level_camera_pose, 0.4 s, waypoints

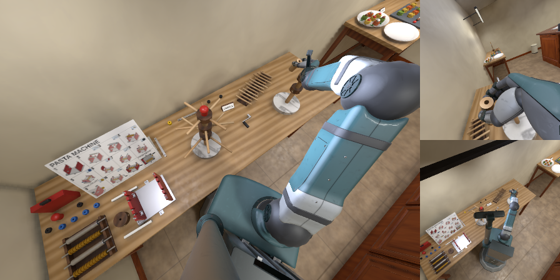R 442 490 659, -30 44 85, 95 8 29, 21, tips 15 27 124, 24 61 125, 6 65 125. Base. Camera 1737, 0 90 43, 100 0 0
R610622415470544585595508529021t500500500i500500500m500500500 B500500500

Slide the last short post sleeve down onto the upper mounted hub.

R645614430482550585598500521007t501510498i498495498m500494498
